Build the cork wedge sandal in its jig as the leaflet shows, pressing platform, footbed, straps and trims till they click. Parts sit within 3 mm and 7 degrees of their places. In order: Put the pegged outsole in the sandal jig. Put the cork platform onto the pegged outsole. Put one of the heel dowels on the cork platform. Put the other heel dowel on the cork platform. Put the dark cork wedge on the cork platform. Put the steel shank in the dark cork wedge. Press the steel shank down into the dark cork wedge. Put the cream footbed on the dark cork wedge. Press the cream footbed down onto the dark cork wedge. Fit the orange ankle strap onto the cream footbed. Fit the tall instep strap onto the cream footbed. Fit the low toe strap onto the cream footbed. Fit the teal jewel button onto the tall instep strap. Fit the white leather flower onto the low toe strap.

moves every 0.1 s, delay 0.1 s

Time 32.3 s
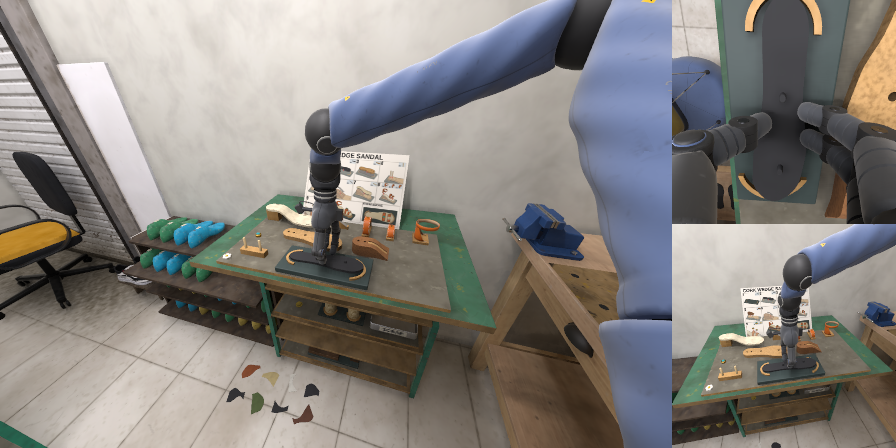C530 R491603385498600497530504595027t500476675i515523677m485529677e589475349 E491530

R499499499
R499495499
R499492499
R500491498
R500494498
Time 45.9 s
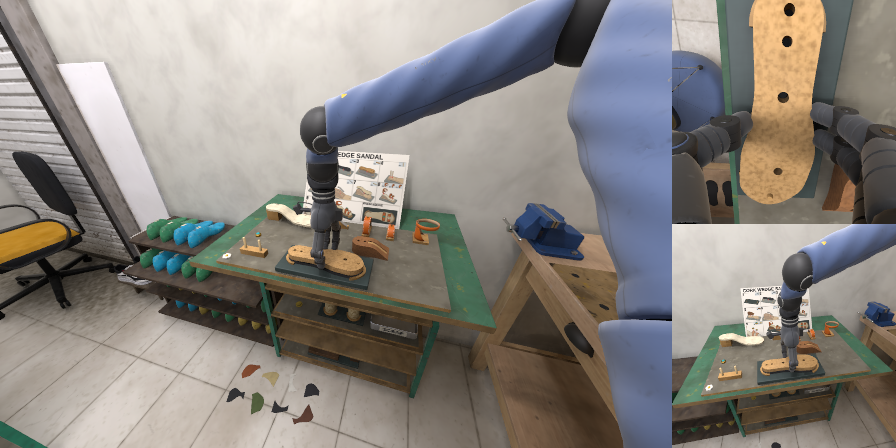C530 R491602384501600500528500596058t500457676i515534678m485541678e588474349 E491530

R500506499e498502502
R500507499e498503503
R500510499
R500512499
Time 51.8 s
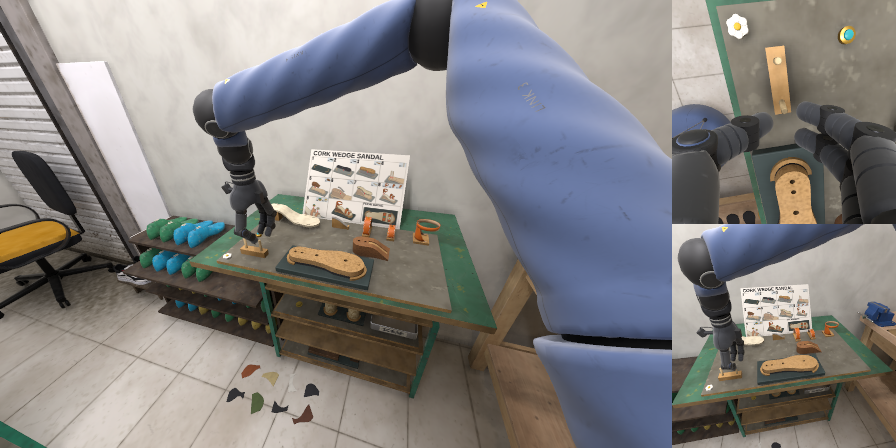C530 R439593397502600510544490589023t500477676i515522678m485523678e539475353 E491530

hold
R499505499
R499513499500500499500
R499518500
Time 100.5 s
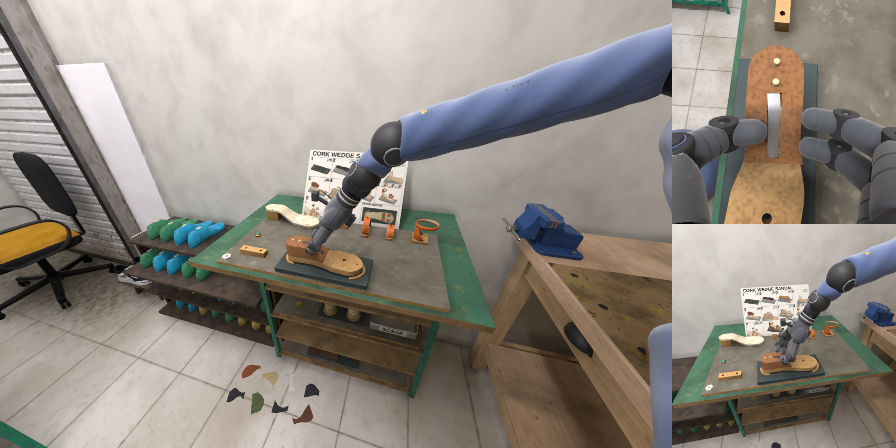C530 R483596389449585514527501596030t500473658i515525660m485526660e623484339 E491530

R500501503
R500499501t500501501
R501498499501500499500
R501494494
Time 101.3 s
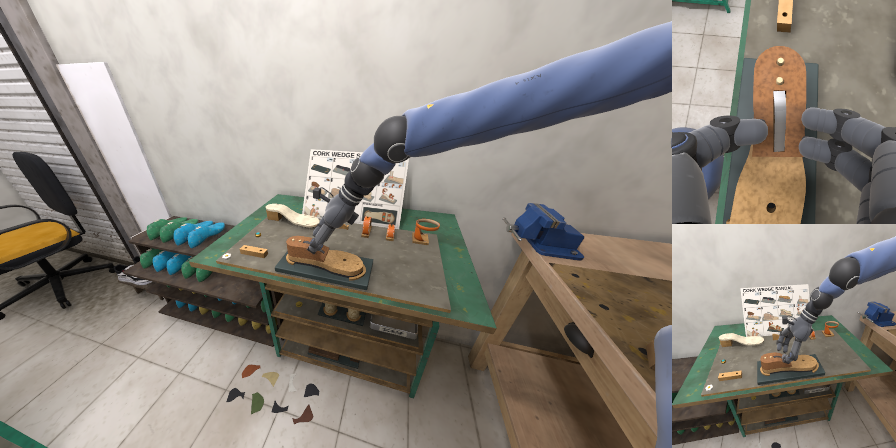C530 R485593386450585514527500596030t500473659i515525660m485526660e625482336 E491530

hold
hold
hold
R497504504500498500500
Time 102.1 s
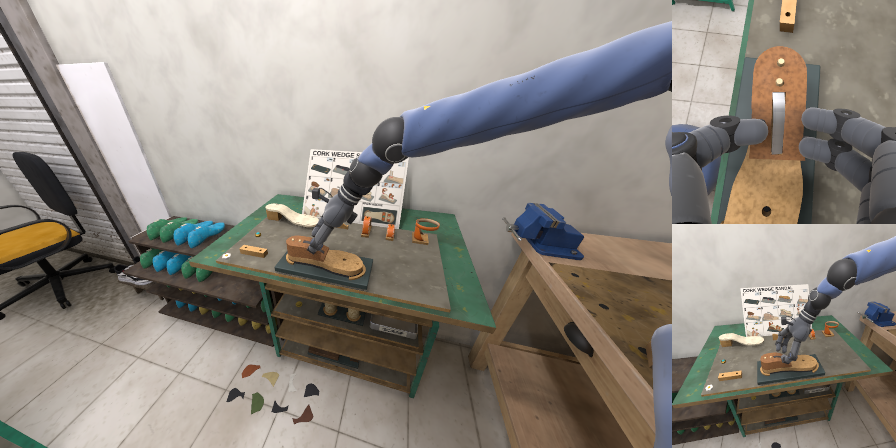C530 R483596388449585512523500597030t500473659i515525660m485526660e623484338 E491530

R498502499
R498502501
R499502502
R499502503m500500501
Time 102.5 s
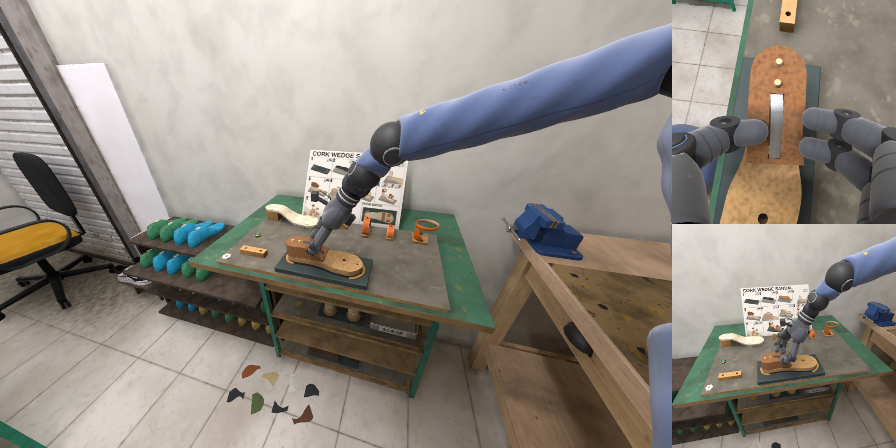C530 R482596389449585511522500597030t500473658i515526661m485525659e622484339 E491530

R499502504
R499502504
R499501503t500500502
R500500502
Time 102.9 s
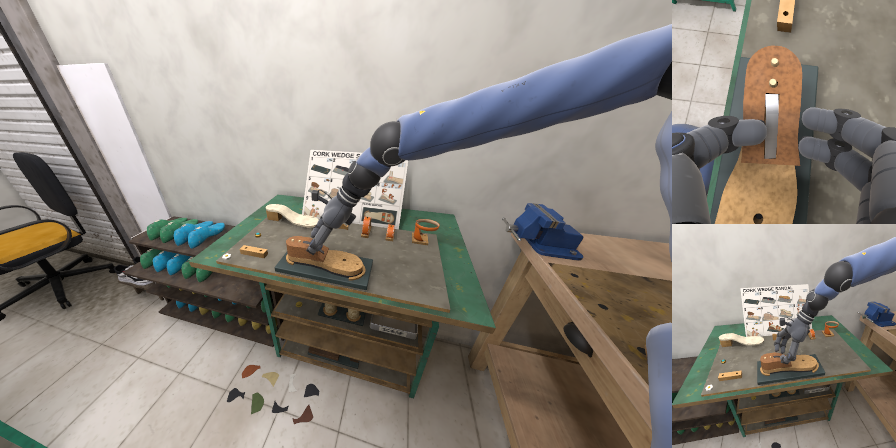C530 R483596390449585511522501597031t500472658i515526661m485526660e622485340 E491530

R501498500
R502494495t500501502
R503491490
R503488488t500501500
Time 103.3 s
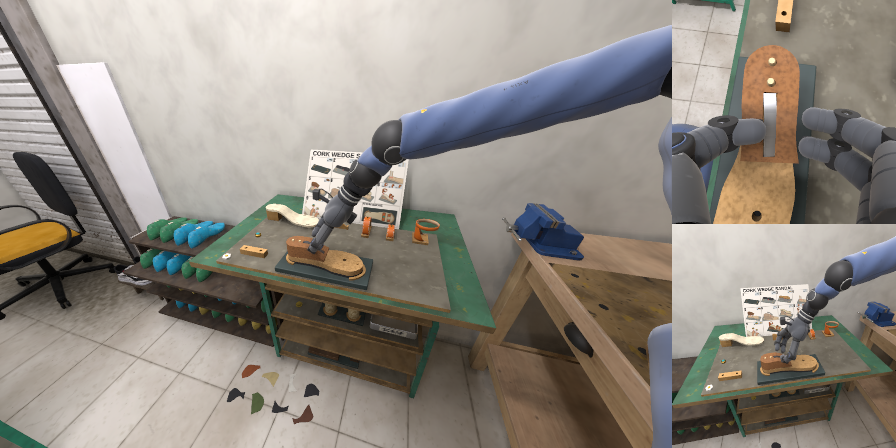C530 R484595389449585512523500597031t500472660i515526661m485526660e624484337 E491530

R502489488t500501499
R501493492
Rt500500499
hold
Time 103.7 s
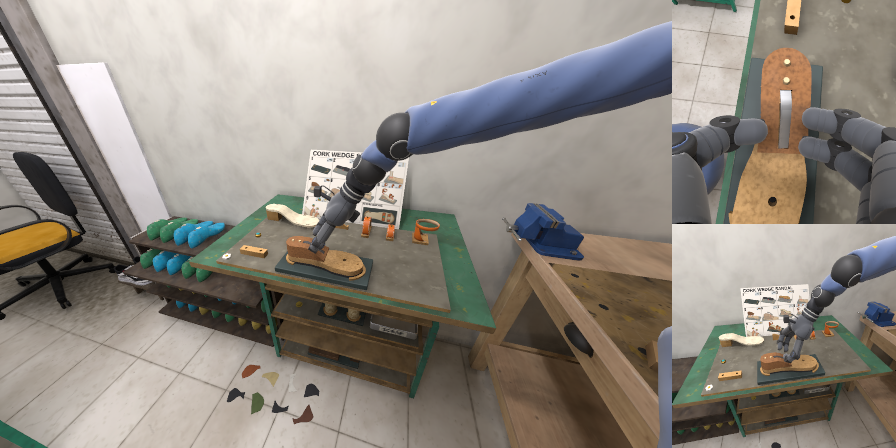C530 R485592386449585512523500597030t500473659i515526661m485526660e626483336 E491530

hold
R498494503t500496500i500504500m500504500
R497489507t500490503i500512505m500512505
R496487509t500487510i500520517m500520517
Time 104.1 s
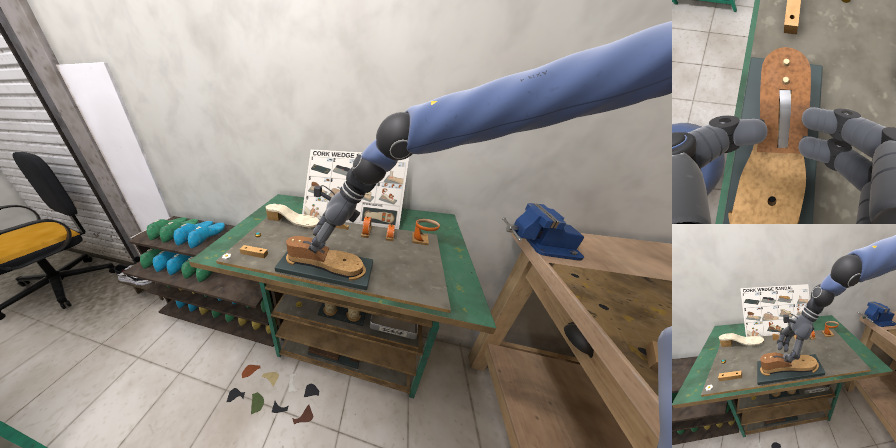C530 R485591387449585512523500597034t500471659i515527661m485527661e625482336 E491530

R496489510500499500500t500483517e496497500
R496491511
R495494512i500502503m500502503
R495496512500500500500
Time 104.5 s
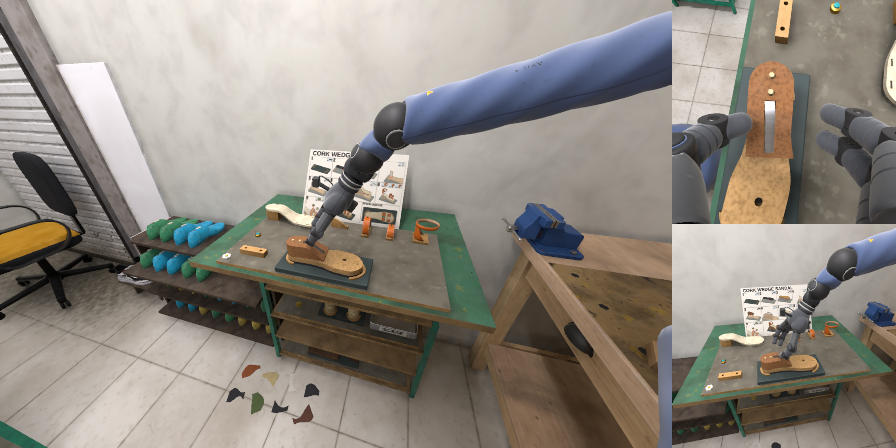C530 R483587392449585511522500598071t500453676i515546677m485546677e623481336 E491530

R495497512m500500501
R496497511
R496497510
R497498505
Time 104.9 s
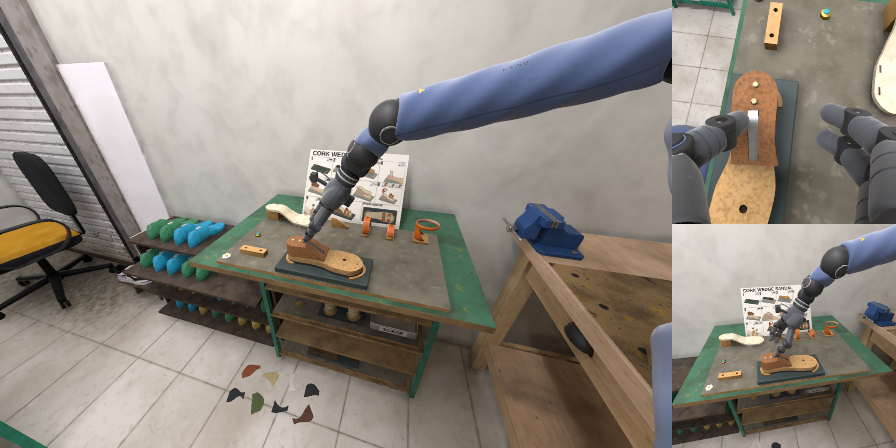C530 R482586397449585511522501598072t500452677i515547678m485547678e620481338 E491530

hold
hold
hold
R498504500
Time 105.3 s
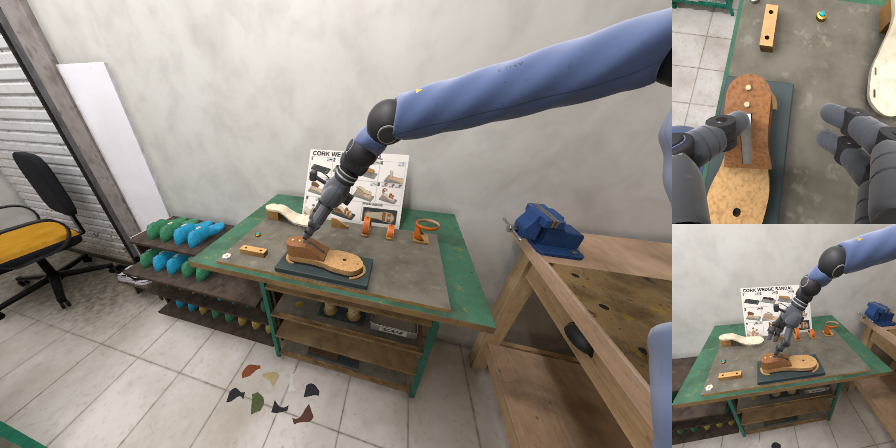C530 R481586398449585511522500598071t500452677i515547678m485546678e620481338 E491530

R496509500
R497509500
R498506499
R499503498
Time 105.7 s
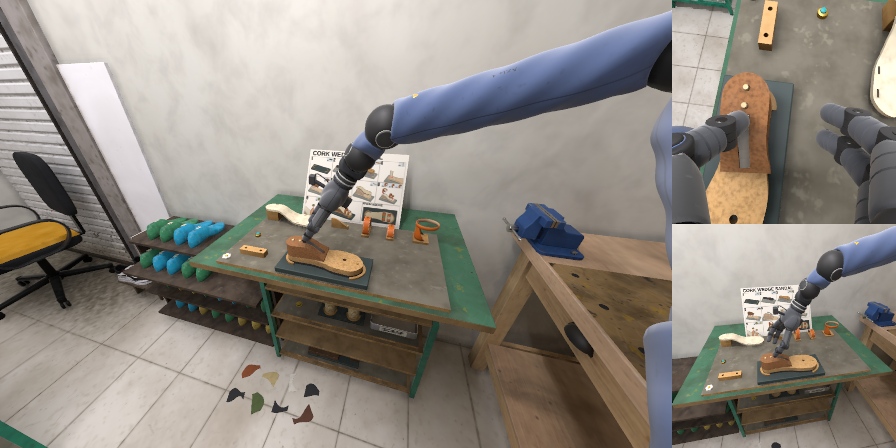C530 R481589399449585511522500598071t500453676i515546678m485546678e619483340 E491530

R498501498t500499500
R497501499
R497501500
R497501501t500498501
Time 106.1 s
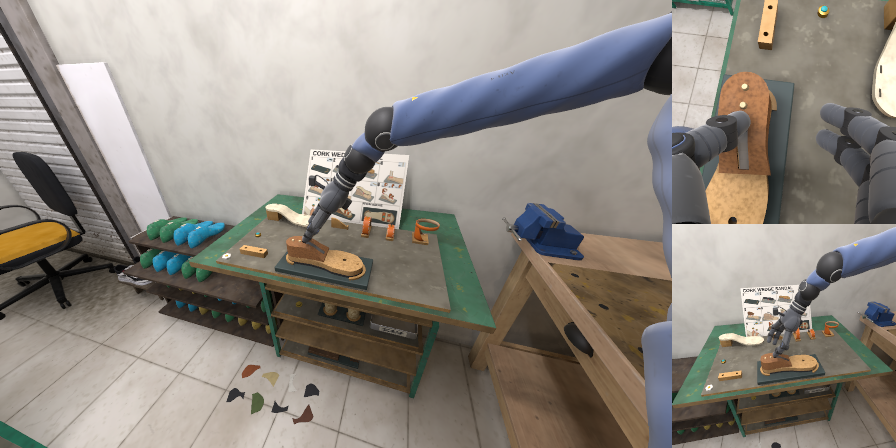C530 R480590399449585511522501598071t500453676i515546678m485546678e618483341 E491530

R497501501e497499501
R497501500501500500500
R497500500
R498498500
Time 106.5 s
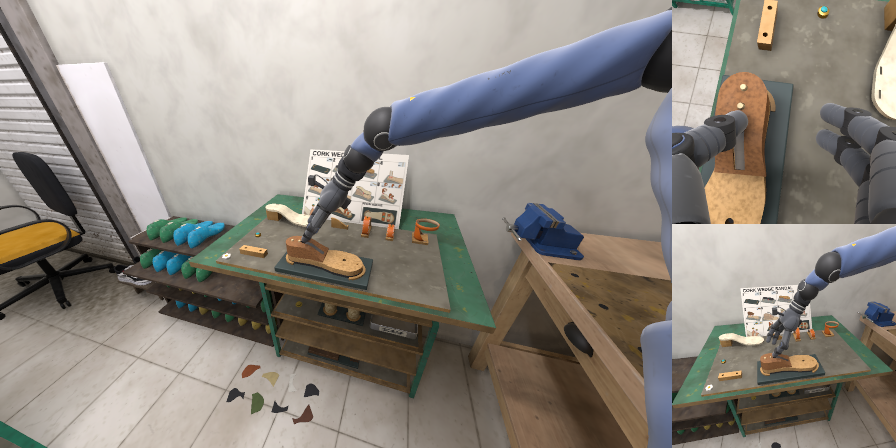C530 R480590400449585510521501598073t500450677i515546678m485546678e618482341 E491530

R499494499
R500489496t500502500
R501485492t500502500
R503486487
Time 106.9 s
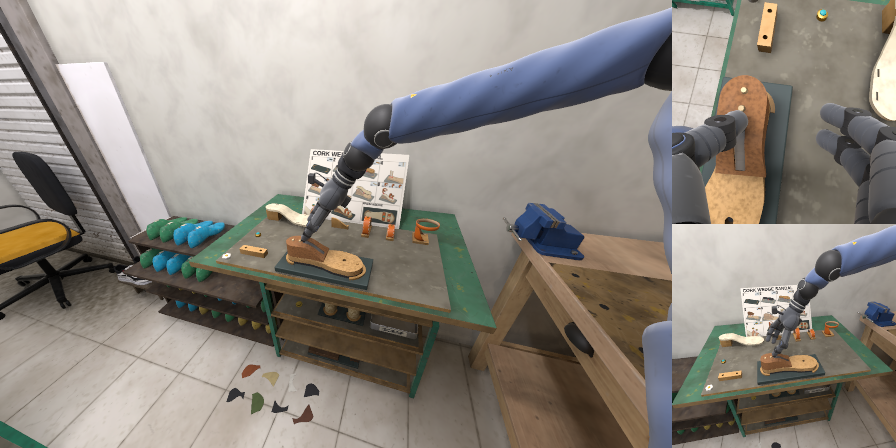C530 R480587399449585511521501598073t500451677i515546678m485546678e619481339 E491530

R504488483
R504491483
R503493485
R501496491
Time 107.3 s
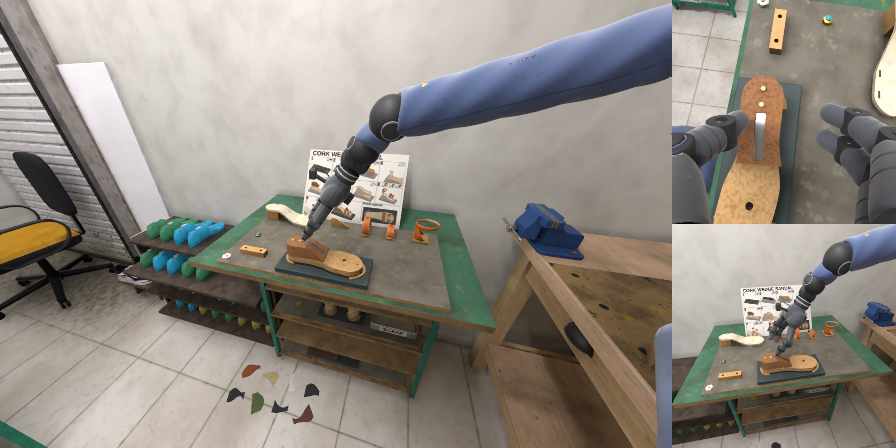C530 R482583393449585511522500598072t500452677i515546678m485546678e623479335 E491530

hold
hold
hold
Rt500498500i500502501m500502500
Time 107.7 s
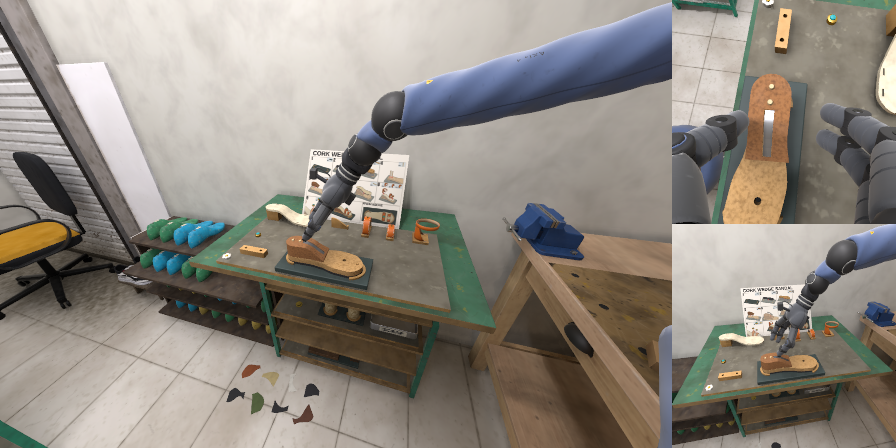C530 R482582391449585511522500598072t500452677i515546678m485546678e623479335 E491530

Rt500487503i500513503m500513503
Rt500474503i500526503m500528503
Rt500463500i500537500m500533501
Rt500470497i500527498m500531497
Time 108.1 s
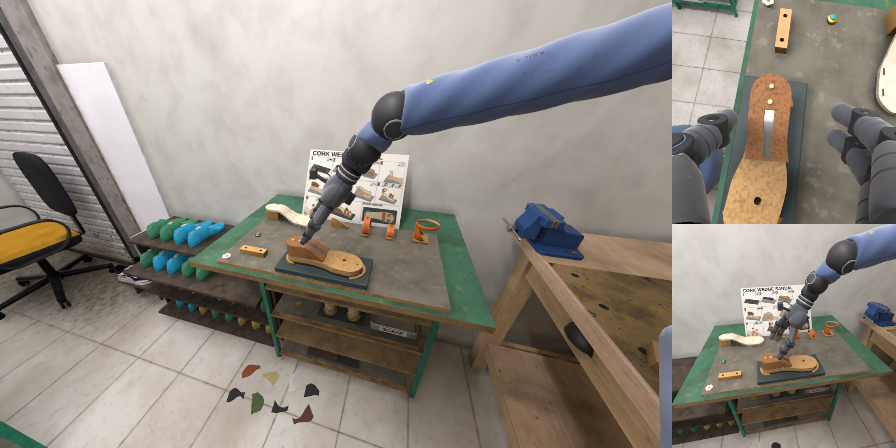C530 R482582391449585511522500598121t500427680i515571681m485571682e623479335 E491530

Rt500484498i500519497
Rt500491498
Rt500495498
Rt500497499
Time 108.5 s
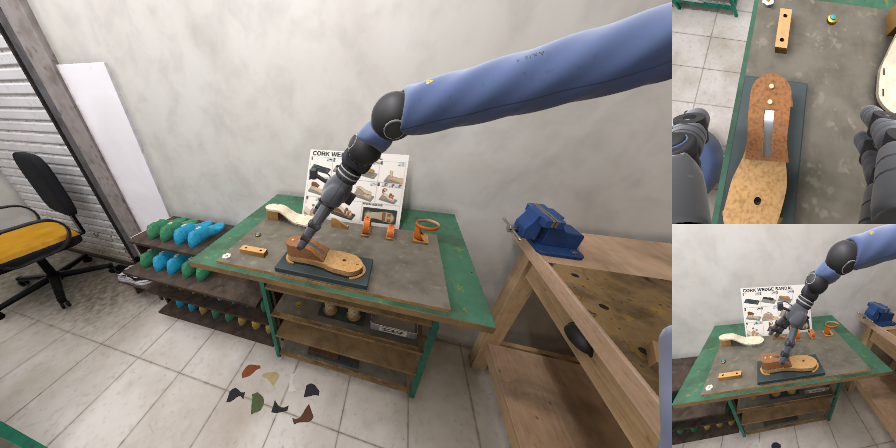C530 R482582391449585511522500598152t500408677i515590678m485590678e623479335 E491530

R498494502502501498500t500508500i500492500m500492500
R495487507506502496500t500513500i500488500m500488500e487484496
R488483515512504492500m500489500e470472496
R482485526519507488500t500509499i500490499m500490499e453471503
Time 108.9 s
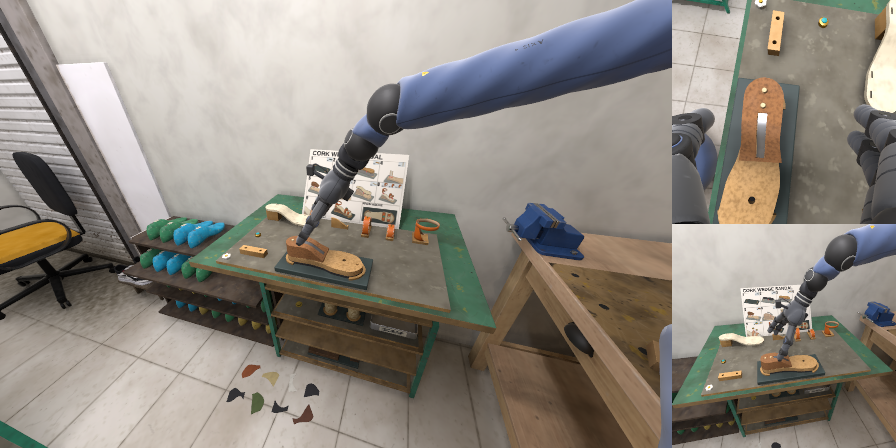C530 R480578395454587520524490597137t500419677i515579679m485578679e616472333 E491530

R477490537523509486500t500507499i500490499m500490499e441477512
R474495546524509486500t500507500i500489500m500489500
R474499550519507490500t500506500i500488500m500488500
R474502551511505496500t500507500i500488500m500488500
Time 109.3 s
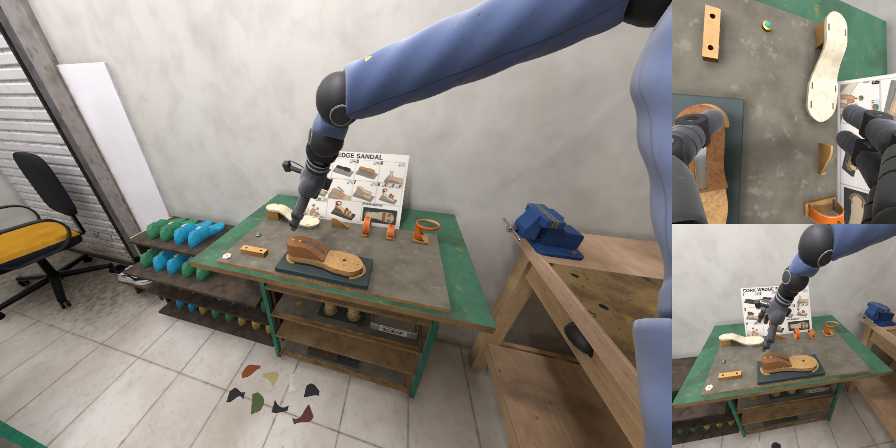C530 R471576415473583550530458586116t500427677i515567678m485566678e590464339 E491530

R476505552504502501500t500508500i500488500m500488500e468515523
R477509552500501503500t500508500i500488500m500488500
R477512552493499507500t500508500i500495500m500495500
R477518552484496513500t500509500i500495500m500495500e500548536
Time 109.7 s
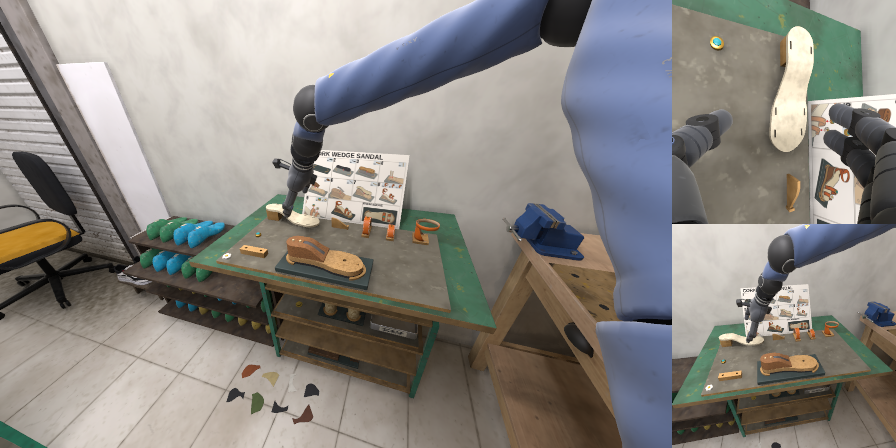C530 R461580437471583548533462586093t500437677i515553678m485552678e579472350 E491530

R481523549479494516500t500509500i500496500e503553536
R485528543478493517500t500510500e500558536
R488528530483494514500t500505500i500494500m500494500
R494525517491497509500t500502500i500499500m500499500
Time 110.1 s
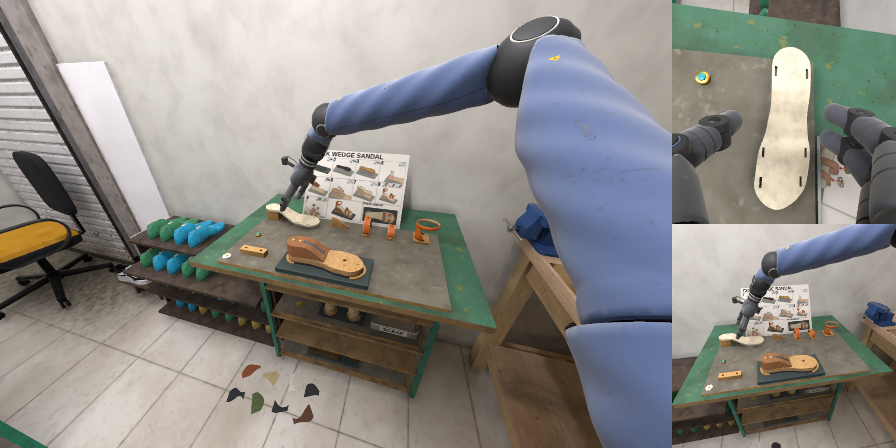C530 R453592454450585519529496596079t500447677i515549678m485550678e577493362 E491530

R497515505497499504500t500506500i500496500m500495500
R499506500t500501500i500502500m500502500
hold
hold
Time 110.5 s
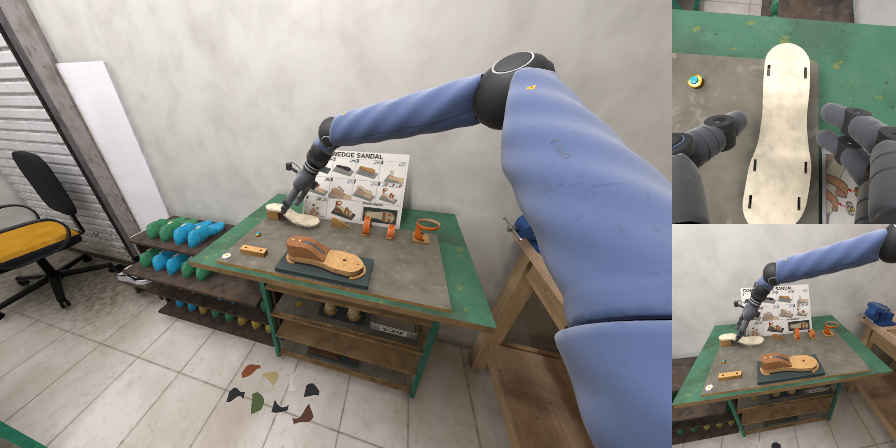C530 R453596456447584516528500596076t500450677i515548678m485548678e578498365 E491530

Rt500499500
hold
R499500499
R499505499
